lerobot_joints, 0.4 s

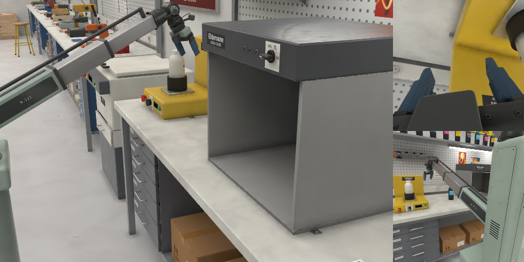R joints -12 113 216 216 0 -87 165, 981 203 325, 44 9 -90, -43 89 -12, 81. Camera 219 -1787 662, 35 88 -32, 93 -37 -1
{"j1.pos": -12.3, "j2.pos": 113.4, "j3.pos": 216.2, "j4.pos": 216.2, "j5.pos": -0.1, "j6.pos": -86.9, "j7.pos": 165.1, "grip.pos": 86}

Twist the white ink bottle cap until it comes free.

{"j1.pos": -18.4, "j2.pos": 114.3, "j3.pos": 243.4, "j4.pos": 243.4, "j5.pos": -0.2, "j6.pos": -90.6, "j7.pos": 168.3, "grip.pos": 79}
